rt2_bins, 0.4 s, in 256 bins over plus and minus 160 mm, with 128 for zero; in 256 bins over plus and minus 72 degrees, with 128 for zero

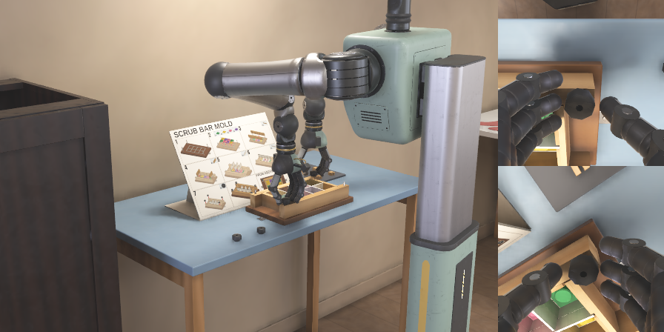R 487 -287 921, -1 1 -100, -62 -79 0, 34, tips 0 -26 145, 23 25 147, 0 25 146, -23 25 146. L 397 9 921, 0 -1 -100, 25 97 -1, 34, tips 0 26 145, 23 -25 146, 0 -25 147, -23 -25 146. Base. Camera -780 1721 1638, 59 -76 -28, -79 -61 -1

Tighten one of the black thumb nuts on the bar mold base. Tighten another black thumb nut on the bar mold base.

0 126 129 128 128 128 215 187 128 128 128 128 128 128 128 128 128 128 128 128 127 128 128 128 128 213 186 128 128 128 128 128 128 128 128 128 128 128 128 128 128 128
